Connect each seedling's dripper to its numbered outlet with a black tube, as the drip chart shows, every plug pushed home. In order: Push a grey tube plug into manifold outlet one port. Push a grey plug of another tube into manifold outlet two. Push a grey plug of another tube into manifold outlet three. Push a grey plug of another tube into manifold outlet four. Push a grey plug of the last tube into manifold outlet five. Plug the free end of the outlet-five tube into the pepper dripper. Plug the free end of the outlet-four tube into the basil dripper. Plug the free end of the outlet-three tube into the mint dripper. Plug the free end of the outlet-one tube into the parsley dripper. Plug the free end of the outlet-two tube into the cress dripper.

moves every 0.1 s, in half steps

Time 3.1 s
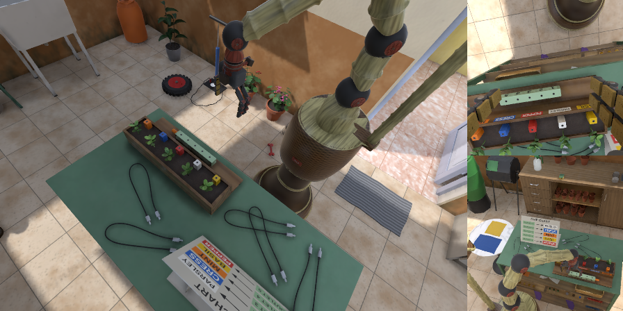C557 R514661414501600500568499427132e605541424

R503496499500500500460
R507500493500498500460
R516506482500496500460
R530516460500486500500
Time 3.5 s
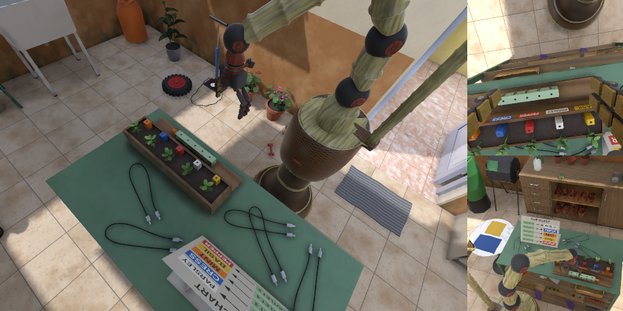C557 R516663412501600500570499428132e606541424

R546526434500476500500
R559536414500462500500
R565540401499448502460
R568544399497436501460
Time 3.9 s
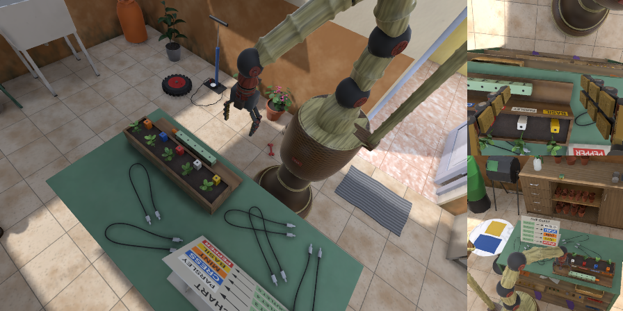C557 R526670397500600501585500448110e609541419

R568544399498430499460
R568544399498426499460
R567546398498424499460
R568546399497424498460
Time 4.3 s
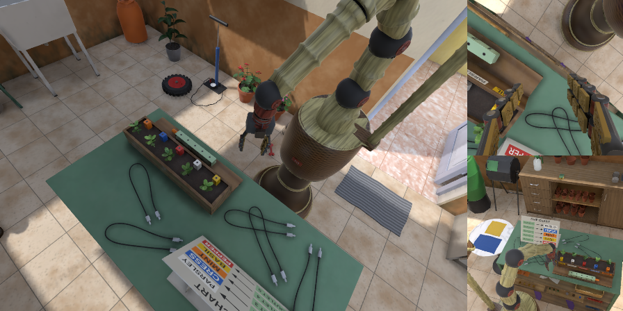C557 R541681373500600502600500504068e610542412

R568546399497424498460
R567544398496424500462
R567544398496424500500
R567544398498426499500
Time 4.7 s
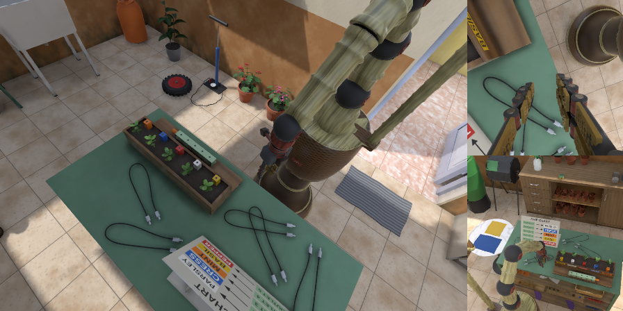C557 R554690354500600501587500549036e610546402

R566544400498426499500
R566546400497426498500
R567548401497426498500
R566552402496432500500
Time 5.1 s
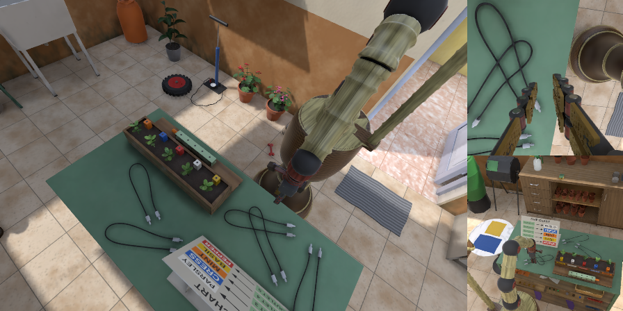C557 R569701331500600502545499590026e609551387

R563556405496438500500
R554566418497452498500
R543574435497466498500
R527568460497480498500
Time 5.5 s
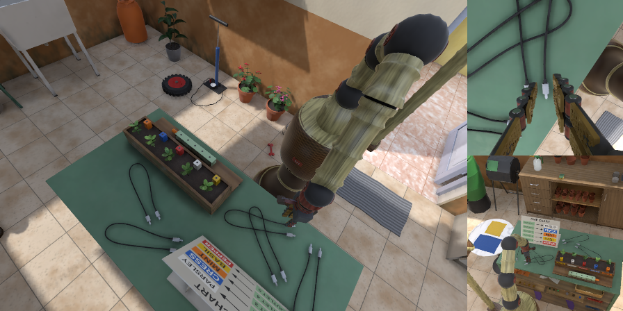C557 R580716314500600501515499599026e609561371

R511550483
R501526498
R500510504
hold
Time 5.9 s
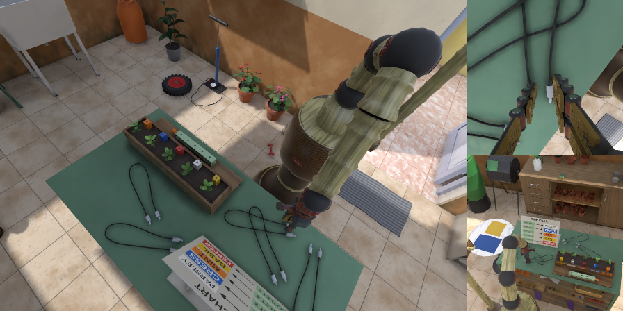C557 R580721313501600500513500599026e608565366

hold
hold
hold
R500496504
R498492506
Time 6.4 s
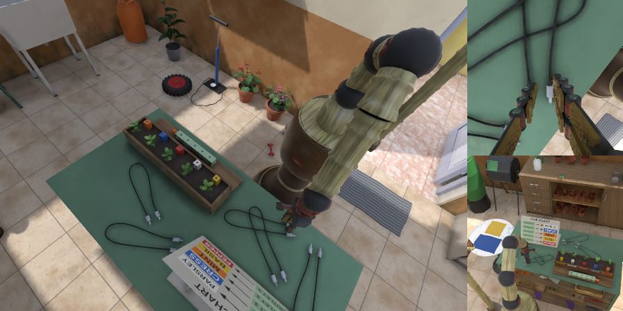C557 R580721313501600500513500599026e608566366

hold
hold
hold
R501498503
R504502505
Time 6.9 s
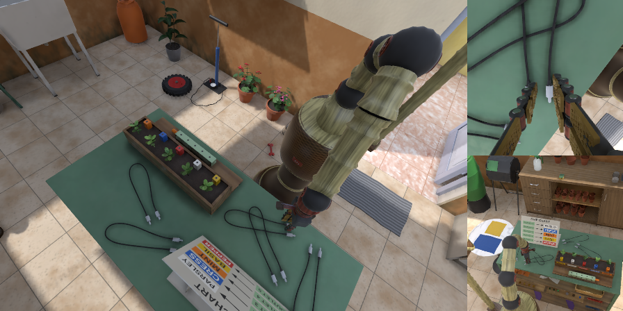C557 R580721314501600500513500599026e608565367

R506510509
R508522510
R508530510499502502500
R505528508
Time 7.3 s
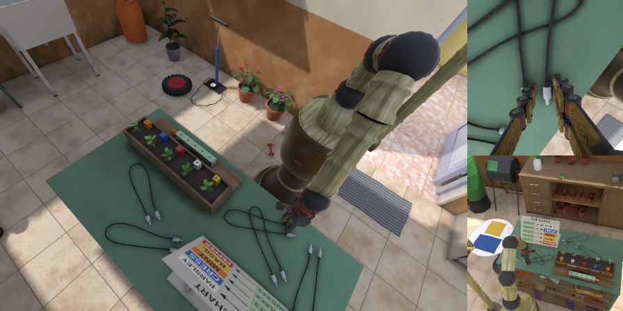C557 R582726315500600500514500599026e608567365

R502520504
R501508503500500500500
R501500503
hold
R501496503500500500474
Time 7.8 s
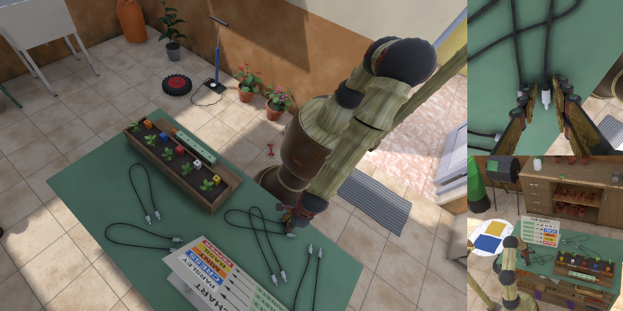C557 R582729315500600500514500599026e607569363

hold
hold
hold
hold
hold
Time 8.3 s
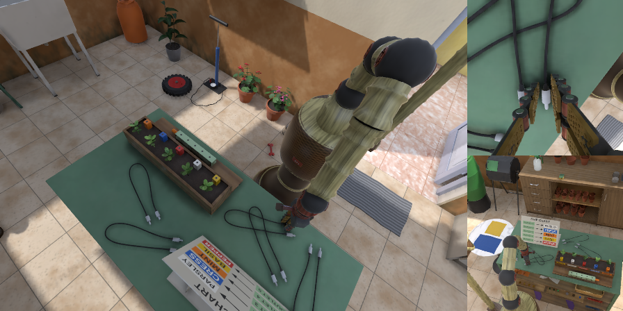C557 R582729315500600500514500599015e607569363

hold
hold
hold
hold
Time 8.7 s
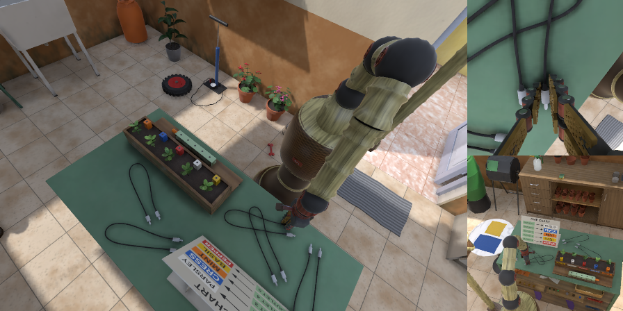C557 R582729315500600500514500599013e607569363

R501482503
R500464504
R496434507497506501500
R489412514494518498500
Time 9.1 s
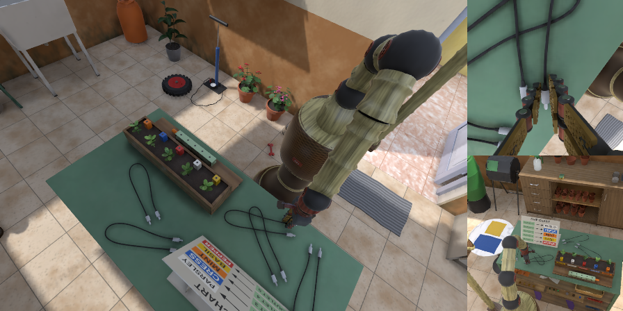C557 R582724315500600500514500599013e609565367

R476406527486548496500
R462418542478578493500
R456440548473594490500
R458458544471598489500
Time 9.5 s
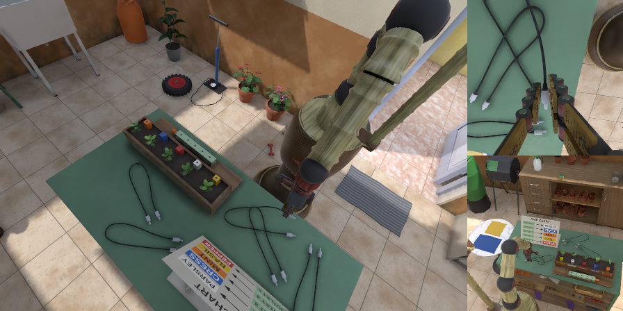C557 R575706322500599485560512579013e611553385

R462474542471596486500
R464480539468596482500
R463482540468592480500
R464484541466590476500
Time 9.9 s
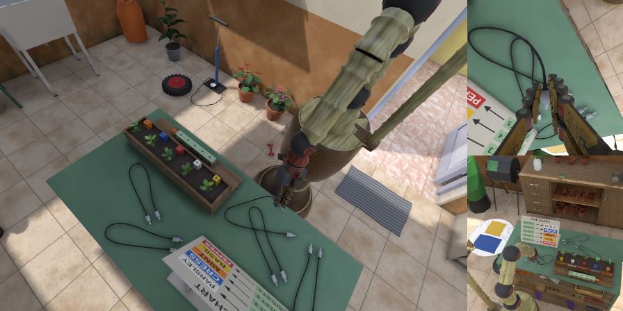C557 R567702330495593465597513519013e613552399

R463486543463590472500
R461488544460590470500
R461490544458588466500
R461490544454586464500
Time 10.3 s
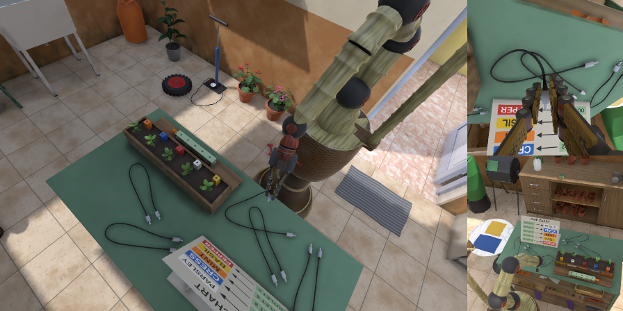C557 R559700338486583446589487456013e620559413

R458490544452584460500e514528535
R457488546450582459500
R456490548448580455500
R454488547442576454500
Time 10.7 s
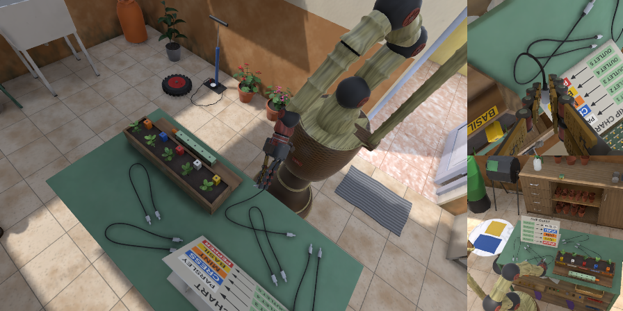C557 R550698347471567432542444428013e622564419

R455488549438570452500
R452488553435566449500
R451490554432562447500
R451490554428556445500
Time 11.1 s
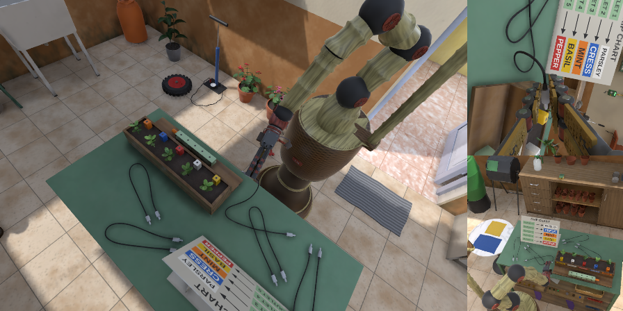C557 R540696358456547423484412456013e613569422

R449490555426550444500
R445488557425544443500
R442490558423538442500
R439492559421534441500
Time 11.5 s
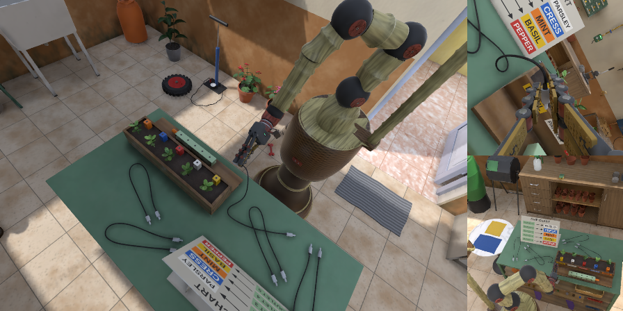C557 R529694368446528420446416508013e597577426

R438496558420530440500
R435498558420528440500
R423506562424522445500
R411516562431518452500
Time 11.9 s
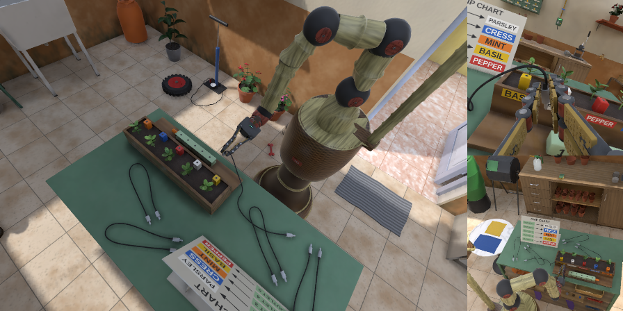C557 R513695382436506423425472560013e580589434

R419538553453514466500
R439556540476510482500
R470554521492506495500
R491540506
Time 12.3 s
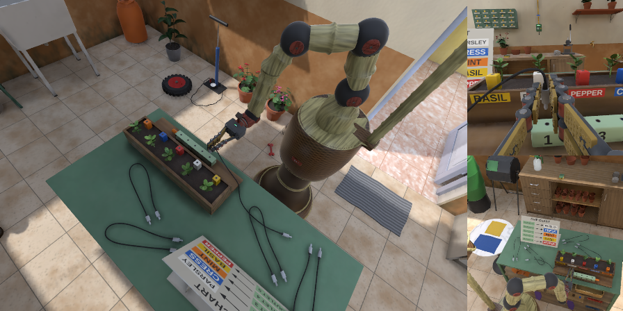C557 R499705392432499427427499568013e569603439

R503520499
hold
hold
hold
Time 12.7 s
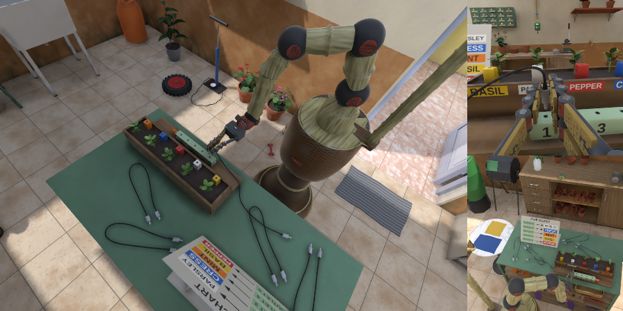C557 R499708392431499428428499569013e567606439

hold
hold
R504496498
R505496496
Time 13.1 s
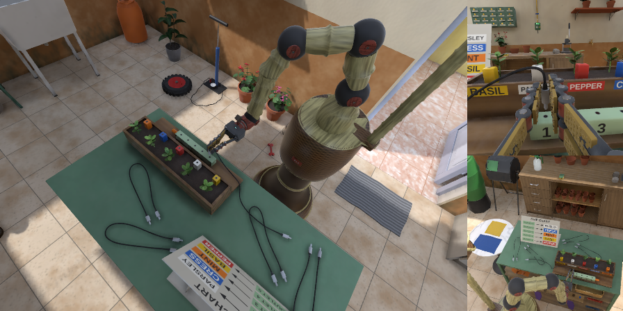C557 R499708391431500428428499569013e567606439

R507496497498500499500
hold
R503496499500500500500
hold
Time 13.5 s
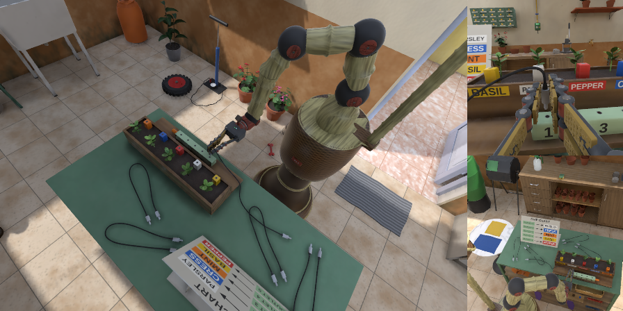C557 R499708391431500428428499569013e567605438

hold
hold
hold
hold
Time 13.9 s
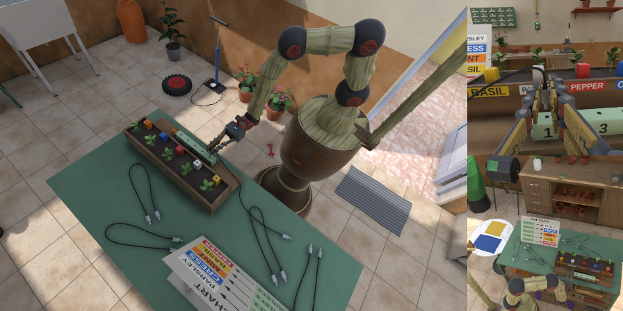C557 R499708391431500428428499569013e567605438

hold
R502510501
R502520501
R502520501
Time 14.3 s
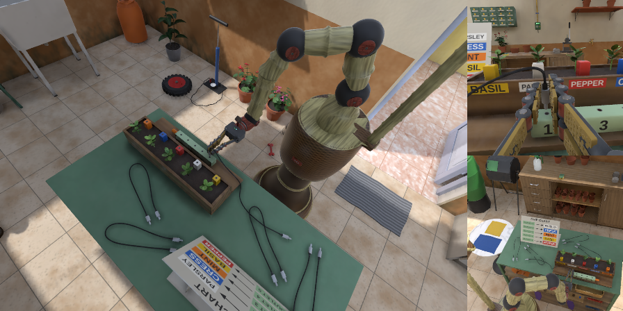C557 R499710391431500427427499569013e566608439

R502512501
R503508499
R503506499
R503504499
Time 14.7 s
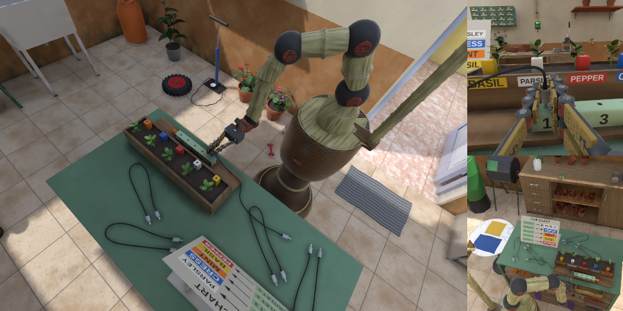C557 R499713391431499428428499569013e565610439

hold
hold
hold
R503510499
R504520500
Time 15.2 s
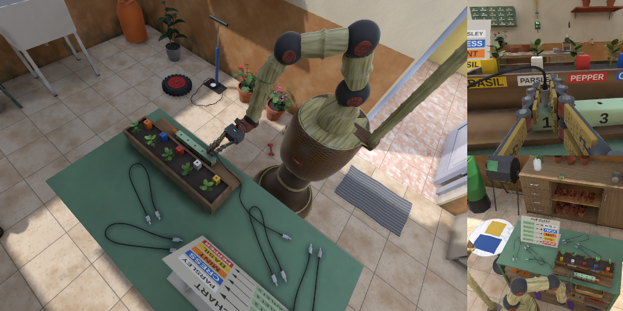C557 R499713391431499428428499569013e565611439

R504522500
R504524500
hold
hold
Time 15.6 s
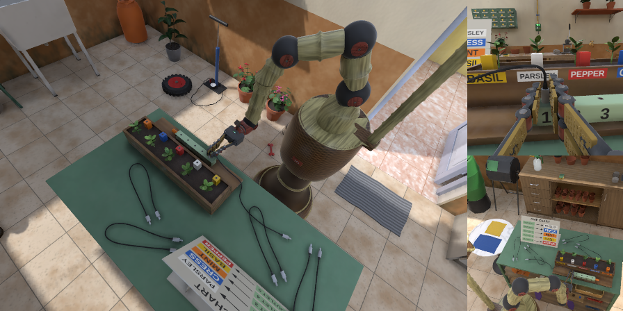C557 R499716391431497427427499569013e564615439

hold
R504508500
R504502500
R503498499
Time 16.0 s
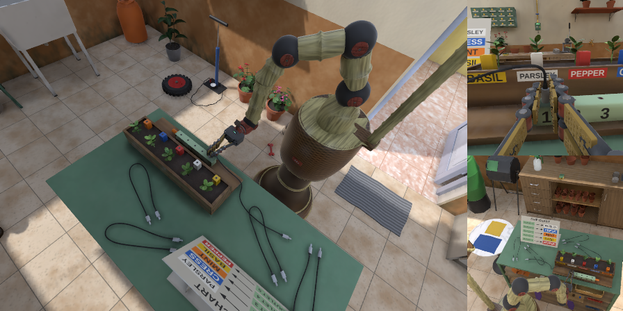C557 R499716391431498427427499569013e564614439

R503496499
hold
hold
R504496500500500500513
hold
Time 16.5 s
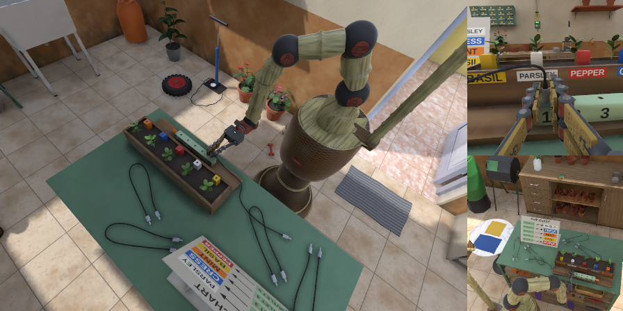C557 R499716391431499428428499569013e564613439

hold
hold
hold
R503496499
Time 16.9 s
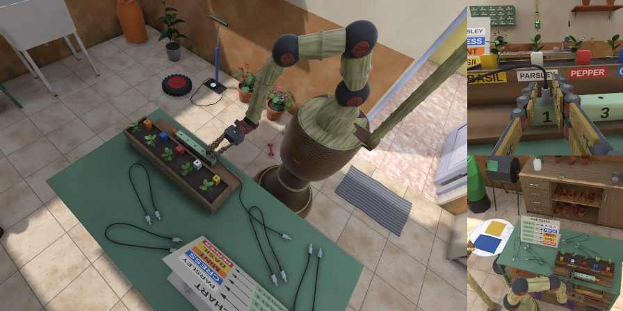C557 R499715391431499428428499569026e564613439

hold
hold
R508496505500502500500
R518494516500504500500
R535486534500508500500
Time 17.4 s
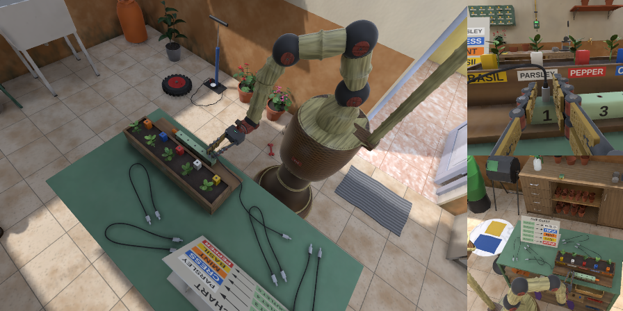C557 R500715392430499428428499570026e565612440

R555474556502514501500
R571460538507512504500
R584452487514500509500
R585450436526488514500
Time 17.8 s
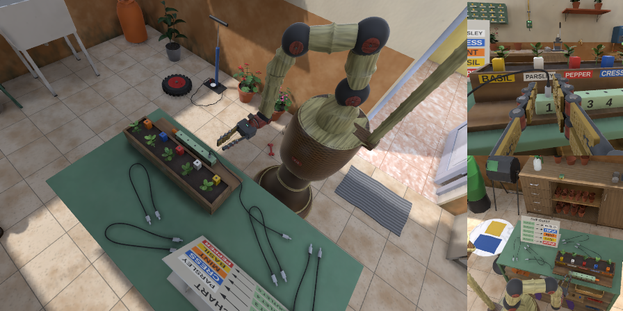C557 R514709398426501433433494574026e573604443

R582454407541478521500
R578456398555470530500
R576460394565464536500
R574464393570460542500
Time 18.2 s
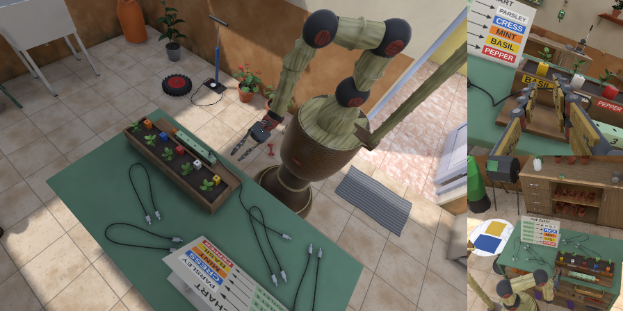C557 R530701379437515424426457552026e585586431

R570468388573454546500e598414439
R567474386575446550500
R562480383577438551500
R554488385577432551500
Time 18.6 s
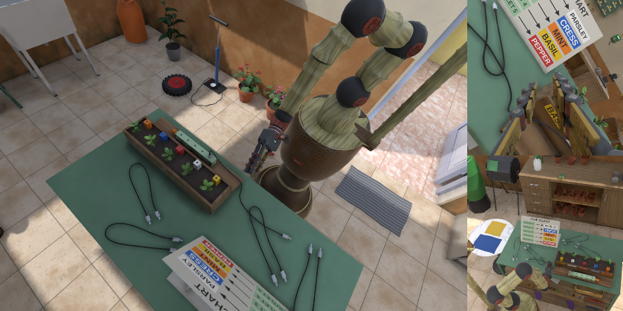C557 R542696358454536419437423502026e605570419

R545492387574428551500
R538496391570422551500
R531502394563418549500
R522506401558418546500
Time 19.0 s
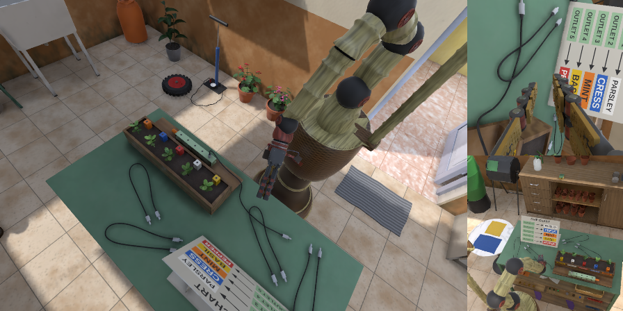C557 R552696333479567429491426433026e613562411

R517508409552422542500
R513508419545426538500
R514508429539430532500
R513508435535436527500
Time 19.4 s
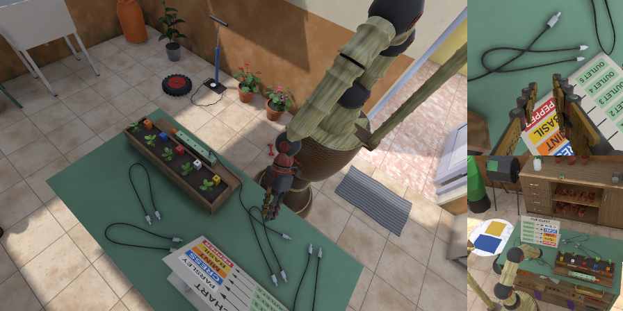C557 R555699317491583445542453422026e606557395

R512506439530438524500
R513506442529436521500
R512506444529436521500
R510508440530432519500
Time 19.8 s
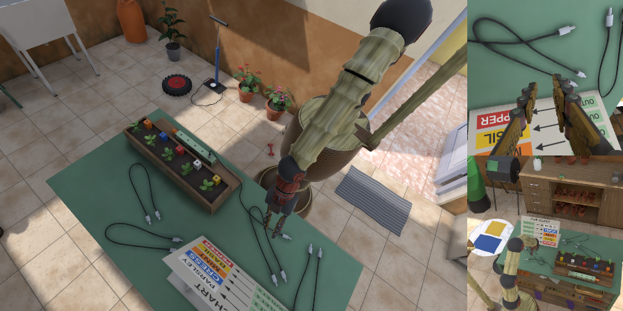C557 R558701302498594465583482447026e602556379

R513510428533420519500
R513514411536408518500
R516526396534408514500
R518536393530418509500
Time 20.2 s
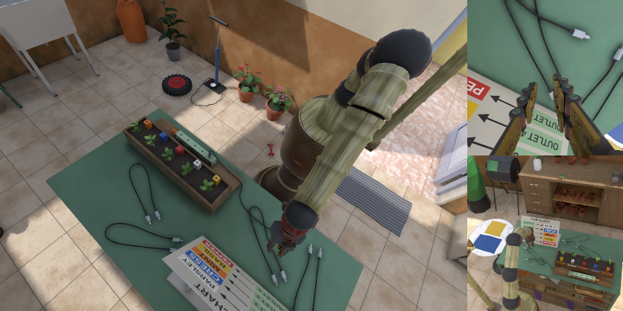C557 R560705283501599489600499504026e600568360

R515552408520442506500
R512558432510464504500
R508552469502484501500
R503532492
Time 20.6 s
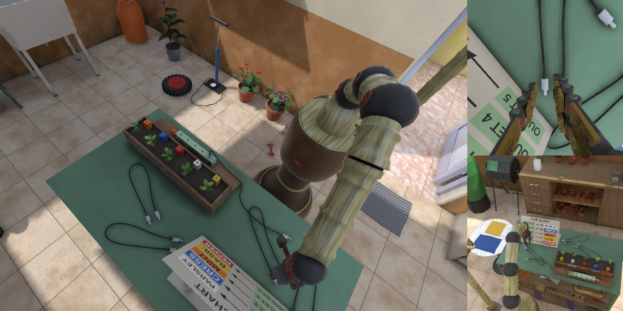C557 R563717268500600501594499535026e600584344

R500514504
hold
hold
hold
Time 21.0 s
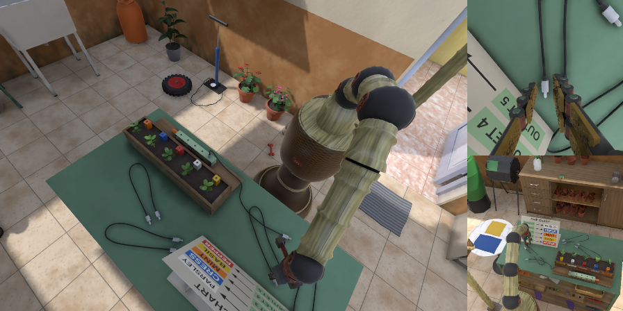C557 R563719268500600500594500534026e600585344

hold
hold
R498496506
hold
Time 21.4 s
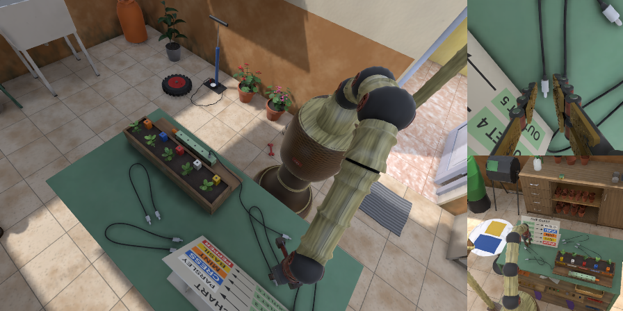C557 R563720268500600500594500534026e599585344

hold
hold
R500502504
R498512506
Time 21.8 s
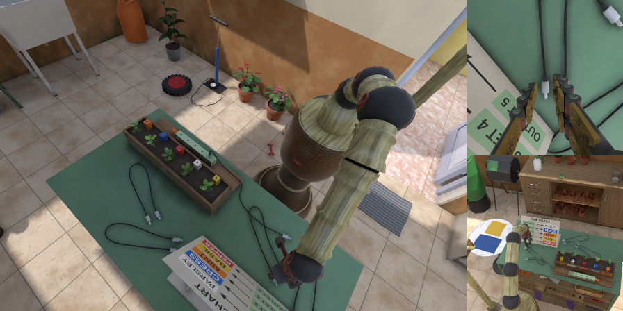C557 R563720268500600500594500534026e599586344

R500528507
R500538504
R500534504
R500522504
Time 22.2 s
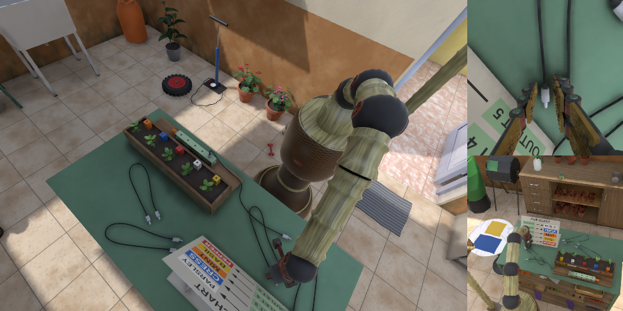C557 R562728269500600500594500534026e598590342

R501506503
hold
hold
R501496503500500500474
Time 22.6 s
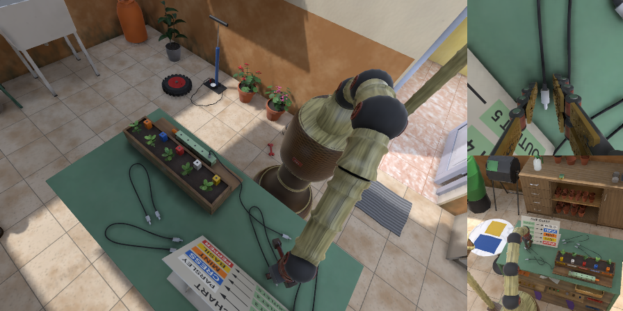C557 R563728269500600500594500534026e598590341

hold
hold
hold
hold
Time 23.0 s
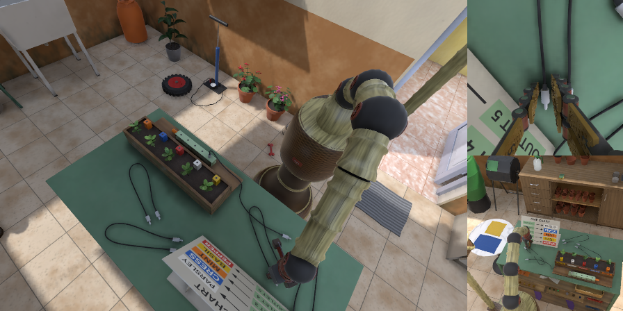C557 R563729269500600500594500534021e598591341

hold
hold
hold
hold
